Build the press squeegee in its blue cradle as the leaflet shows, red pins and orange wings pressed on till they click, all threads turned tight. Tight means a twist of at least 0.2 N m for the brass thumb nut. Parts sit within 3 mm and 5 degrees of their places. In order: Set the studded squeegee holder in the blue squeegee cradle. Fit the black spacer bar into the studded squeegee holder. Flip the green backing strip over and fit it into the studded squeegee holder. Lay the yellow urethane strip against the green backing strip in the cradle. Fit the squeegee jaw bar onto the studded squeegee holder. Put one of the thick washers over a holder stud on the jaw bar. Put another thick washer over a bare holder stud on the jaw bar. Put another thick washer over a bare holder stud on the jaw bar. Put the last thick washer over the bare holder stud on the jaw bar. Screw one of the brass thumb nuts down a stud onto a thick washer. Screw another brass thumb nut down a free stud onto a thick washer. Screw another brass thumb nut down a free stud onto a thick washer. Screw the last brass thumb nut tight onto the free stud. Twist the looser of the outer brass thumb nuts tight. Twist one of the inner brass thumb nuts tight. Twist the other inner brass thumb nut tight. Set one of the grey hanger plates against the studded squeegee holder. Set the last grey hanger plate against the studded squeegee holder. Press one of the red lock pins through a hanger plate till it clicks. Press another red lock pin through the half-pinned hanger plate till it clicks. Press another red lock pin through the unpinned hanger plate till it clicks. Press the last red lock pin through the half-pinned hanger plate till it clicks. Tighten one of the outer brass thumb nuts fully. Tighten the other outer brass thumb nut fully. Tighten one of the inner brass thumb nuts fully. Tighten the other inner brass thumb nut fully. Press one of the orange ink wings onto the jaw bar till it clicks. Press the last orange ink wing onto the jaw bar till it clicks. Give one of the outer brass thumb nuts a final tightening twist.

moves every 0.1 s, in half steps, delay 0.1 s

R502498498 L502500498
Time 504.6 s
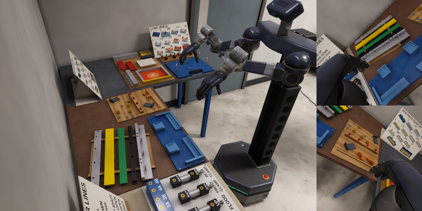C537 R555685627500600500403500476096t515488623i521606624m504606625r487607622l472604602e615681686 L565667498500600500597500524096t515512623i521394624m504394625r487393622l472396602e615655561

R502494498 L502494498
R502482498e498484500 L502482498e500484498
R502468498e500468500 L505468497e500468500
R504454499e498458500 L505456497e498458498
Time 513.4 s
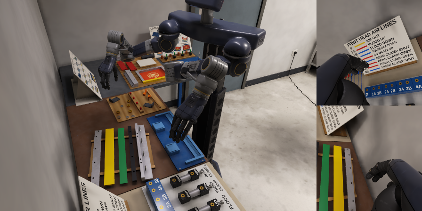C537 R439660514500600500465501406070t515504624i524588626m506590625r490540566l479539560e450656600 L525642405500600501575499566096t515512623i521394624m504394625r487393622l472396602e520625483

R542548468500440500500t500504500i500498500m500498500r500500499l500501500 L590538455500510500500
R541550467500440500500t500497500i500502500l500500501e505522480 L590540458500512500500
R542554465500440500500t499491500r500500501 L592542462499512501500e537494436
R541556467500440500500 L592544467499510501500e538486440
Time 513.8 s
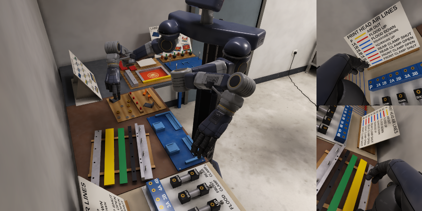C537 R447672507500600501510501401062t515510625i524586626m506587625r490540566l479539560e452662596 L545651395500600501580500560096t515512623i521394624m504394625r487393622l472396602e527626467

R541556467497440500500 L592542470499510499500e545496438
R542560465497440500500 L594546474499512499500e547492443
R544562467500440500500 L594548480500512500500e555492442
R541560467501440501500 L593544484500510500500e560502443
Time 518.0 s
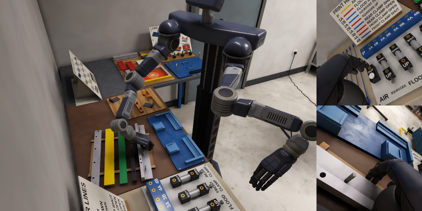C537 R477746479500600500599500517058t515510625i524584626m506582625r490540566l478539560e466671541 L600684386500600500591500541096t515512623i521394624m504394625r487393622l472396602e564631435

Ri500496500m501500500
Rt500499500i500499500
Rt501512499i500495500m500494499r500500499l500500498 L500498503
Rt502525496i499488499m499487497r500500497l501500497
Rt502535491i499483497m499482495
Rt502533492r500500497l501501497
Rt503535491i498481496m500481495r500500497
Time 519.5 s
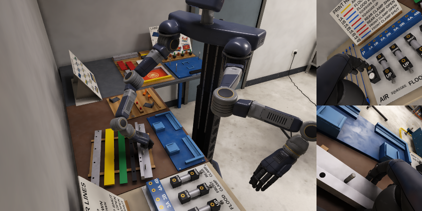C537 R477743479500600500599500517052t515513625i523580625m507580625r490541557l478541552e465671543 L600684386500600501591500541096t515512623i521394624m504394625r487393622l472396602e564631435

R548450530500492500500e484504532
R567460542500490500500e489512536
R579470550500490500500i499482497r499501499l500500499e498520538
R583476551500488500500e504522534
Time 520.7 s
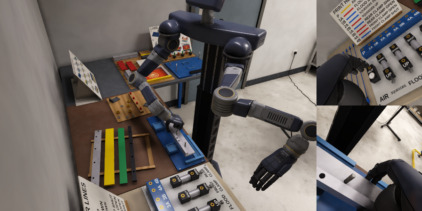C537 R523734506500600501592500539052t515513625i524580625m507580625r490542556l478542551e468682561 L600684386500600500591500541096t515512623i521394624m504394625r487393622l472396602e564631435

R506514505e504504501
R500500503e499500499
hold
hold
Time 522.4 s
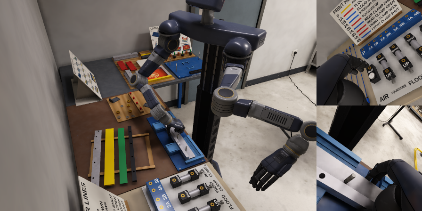C537 R523742506498600500592501538052t515513625i524580625m507580625r490543556l478542551e470685561 L600684386500600500591500541096t515512623i521394624m504394625r487393622l472396602e564631435

R500504503496500499500
R499506504
R499506504
R500504503
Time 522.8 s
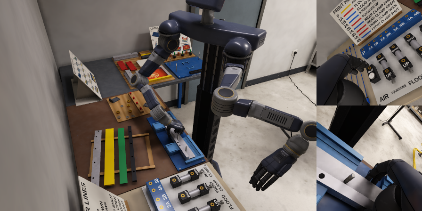C537 R523744506499600498592502538052t515513625i524580625m507580625r490543556l478542551e470685563 L600684386500600500591500541096t515512623i521394624m504394625r487393622l472396602e564631435

R500502503
hold
R500496503
hold
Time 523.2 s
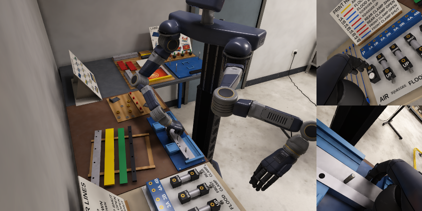C537 R523746507499600498592502538052t515513625i524580625m507580625r490543556l478542551e471686563 L600684386500600500591500541096t515512623i521394624m504394625r487393622l472396602e564631435

hold
R500498503t503527494i498486498m499486497
Rt501509499i499495499m500495499
Rt500499500i500501500m500501500
Rt500498500i500502500m500502500
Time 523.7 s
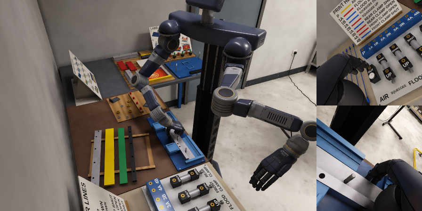C537 R523746507499600498592501538052t515513625i524580625m507580625r490543556l478542551e471686563 L600684386500600500591500541096t515512623i521394624m504394625r487393622l472396602e564631435

Rt500497500i500503500m500503500
Rt500497500i500504500m500504500
R500500503t500492499i500508500m500508500r500498503l501499504
Rt500495500i500504500m499505500r500497504l500499503
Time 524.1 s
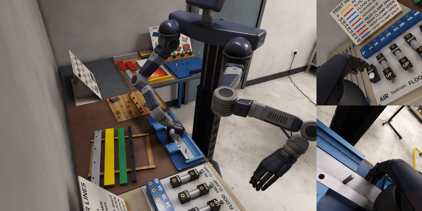C537 R523746507499600498592502538059t515509625i524584625m507584625r490543556l478542551e471686563 L600684386500600500591500541096t515512623i521394624m504394625r487393622l472396602e564631435

Rt500498500m499502500r500498506l501498506
Rl500499503
Rm500499500l500500503
Rt500501500r500500502l500500502
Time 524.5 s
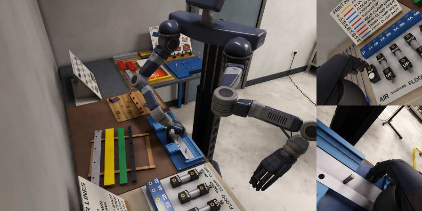C537 R523746506499600498592502538068t515505625i524588625m506589625r490540562l478539556e471686563 L600684386500600500591500541096t515512623i521394624m504394625r487393622l472396602e564631435

Rr500500502
Rr500500502
Rr500500502l501500501
R500496503r500500502l501500501
R500480503
R499464501t500504500i500496500m500496500
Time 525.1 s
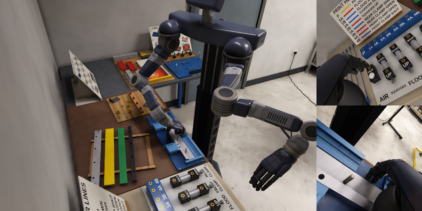C537 R523746507499600498592502538067t515505625i524588625m506588625r490540565l479539559e471686563 L600684386500600500591500541096t515512623i521394624m504394625r487393622l472396602e564631435

R496460502500504500500t500511500i500488500m500488500
R492464500500512500500t500511500i500488500m500488500
R483474495500528500500t500511500i500488500m500488500e491496522
R474482490500542500500t500510500i500495500m500495500
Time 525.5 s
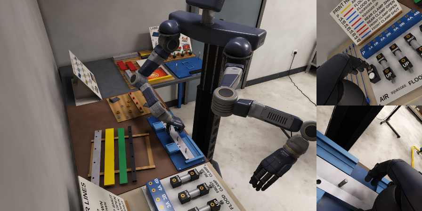C537 R523738506499600498594502534049t515514625i524578625m506578626r490540566l479539559e469685564 L600684386500600500591500541096t515512623i521394624m504394625r487393622l472396602e564631435

R467488486501552499500t500503500i500495500m500495500
R465490485501556499500t500503500m500497500
R462490485500558500500t500504499i499497500m500496499
R462492485499558501500t501520495i499490498m500490497r500500498l500500499
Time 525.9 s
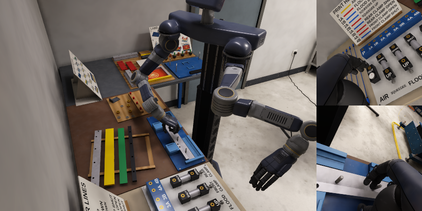C537 R517735503499600499600501503036t515521625i524572625m506572626r490540566l479539559e470687573 L600684386500600500591500541096t515512623i521394624m504394625r487393622l472396602e564631435

R462494485500558500500t500505499i500497499m500497499r500500499l500499500
R462494485500560500500t500497501i500502500m500502501r500500501l500500501
R462492485499560501500r500500501e527514536
R464494483499558501500
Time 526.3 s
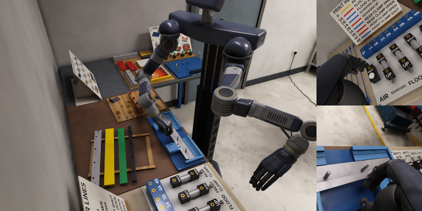C537 R507734499499600500589501454022t515530623i524567624m506567624r490540565l478539559e476690584 L600684386500600500591500541096t515512623i521394624m504394625r487393622l472396602e564631435

R462494485500558500500
R462496485500558500500
R462496485500558500500
R464496483499558499500
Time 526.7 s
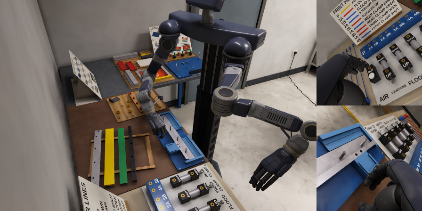C537 R499733495499600501560501420030t515524624i523570625m506569625r490540566l478539560e484694589 L600684386500600500591500541096t515512623i521394624m504394625r487393622l472396602e564631435

R464496483499560501500
R462496485500560500500
R462496485500558500500
R462496485499558501500
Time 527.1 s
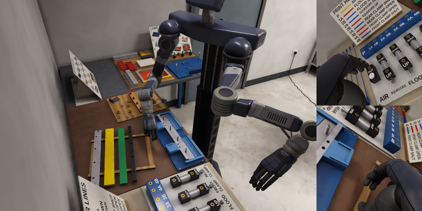C537 R491732491500600501518501402030t515524624i523570625m506569625r490540566l478539560e495698590 L600684386500600500591500541096t515512623i521394624m504394625r487393622l472396602e564631435

R464498486499558501500
R464498486500558500500
R464500486501560501500
R464500486501560501500
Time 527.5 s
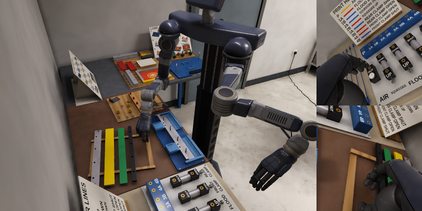C537 R482731487500600501474501404030t515524624i523570625m506569625r490540566l478539560e506701585 L600684386500600500591500541096t515512623i521394624m504394625r487393622l472396602e564631435

R462500485500558500500
R461500483499560501500
R461500483499560501500
R462500485497560500500
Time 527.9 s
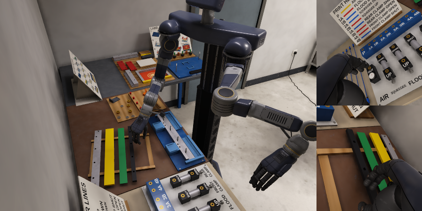C537 R474732483500600501434501425030t515524624i523570625m506570625r490540566l478539560e497700579 L600684386500600500591500541096t515512623i521394624m504394625r487393622l472396602e564631435

R464500483497560500500e449478446
R465502485500558500500
R465506487500552500500
R471510490500544500500
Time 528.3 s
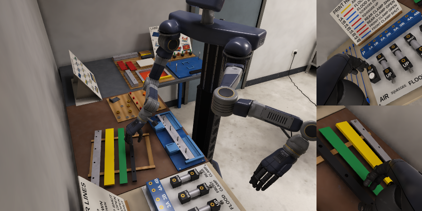C537 R466732478500600500408500461030t515524624i523570625m506570625r490540566l478539560e487695567 L600684386500600500591500541096t515512623i521394624m504394625r487393622l472396602e564631435

R483518495499528501500
R493526499499512501500
R497518503500504500500
R500506503
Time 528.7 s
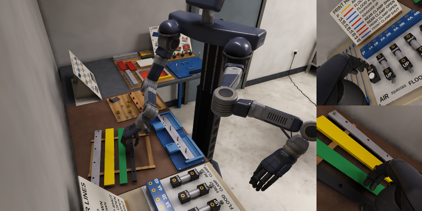C537 R462736476500600500401500483030t515524624i523570625m506570625r490540566l478539560e485693560 L600684386500600500591500541096t515512623i521394624m504394625r487393622l472396602e564631435

hold
hold
R502512504
R500526506
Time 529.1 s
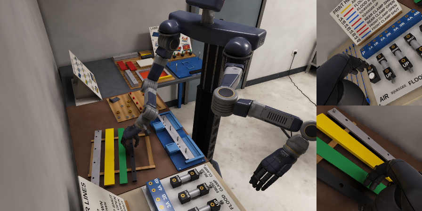C537 R462737476500600500401500483030t515524624i523570625m506570625r490540566l478539560e485693560 L600684386500600500591500541096t515512623i521394624m504394625r487393622l472396602e564631435

R500528506
R500522503
R500520503
R500518503
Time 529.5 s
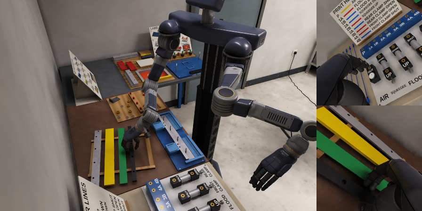C537 R462743477500600500401500483030t515524624i523570625m506570625r490540566l478539560e486694561 L600684386500600500591500541096t515512623i521394624m504394625r487393622l472396602e564631435

R500510503
hold
hold
Rt500505500i500497500m500496500
Rt500506500i500496500m500495500
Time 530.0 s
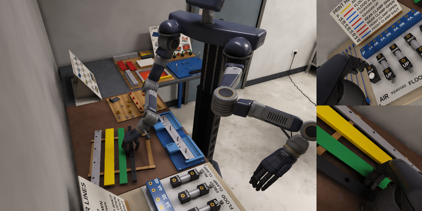C537 R462746477500600500401500483030t515524624i523570625m506570625r490540566l478539560e487694561 L600684386500600500591500541096t515512623i521394624m504394625r487393622l472396602e564631435

Rt500506500m500495500
Rt500505500i500496500m500495500
Rt500504500i500496500m500500499
Rt500499500m500501500
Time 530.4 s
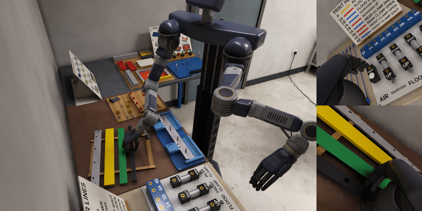C537 R462745477500600500401500483020t515530625i523566625m506565626r490540566l478539560e487694561 L600684386500600500591500541096t515512623i521394624m504394625r487393622l472396602e564631435

R500500503t500504499i500499500m500497499
Rt500511497i500497499m500493498r500500498l501500498
Rt501517495i499494498m500491497r500500497
Rt501518494i499493498m499491497l501500497
Ri499493498r500500497
Rm499491497r500500497l501500497
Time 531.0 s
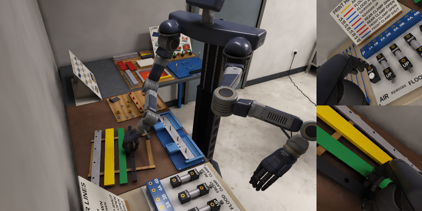C537 R462746477500600500401500483017t515532624i523564625m506564625r490540563l479539557e487694561 L600684386500600500591500541096t515512623i521394624m504394625r487393622l472396602e564631435

hold
Rr500500497l500500498
Rl500500498
R500496503
R500482503i499492498r500501497l500501498
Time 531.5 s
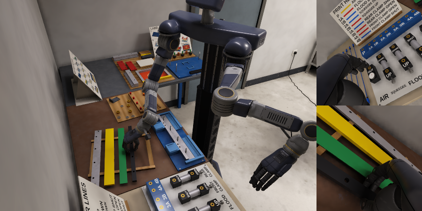C537 R462746477500600500401500483017t515532624i523564625m506564625r490540560l479540554e487694561 L600684386500600500591500541096t515512623i521394624m504394625r487393622l472396602e564631435

R502468504
R519464512499498501500e497500506
R542466522500494500500m500490496r500501499l500501499
R562470533500492500500
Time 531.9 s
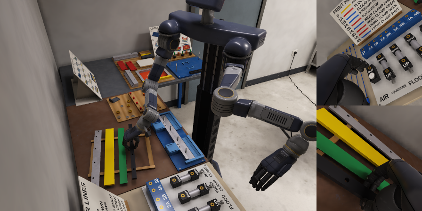C537 R463740478500600500401500483017t515532624i523564625m506564626r490541557l479541552e487695562 L600684386500600501591500541096t515512623i521394624m504394625r487393622l472396602e564631435

R577474540500492500500
R584476544500492500500r499501499l500501499
R584478544500490500500
R586482543500490500500e545514533
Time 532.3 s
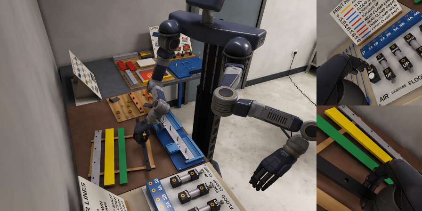C537 R477735484500600500403500478017t515532624i523564625m506564626r490542557l478541552e495699569 L600684386500600500591500541096t515512623i521394624m504394625r487393622l472396602e564631435

R587484544501490499500e545512533
R586486546501490499500e554510536
R586488546500490500500
R587490544500490500500
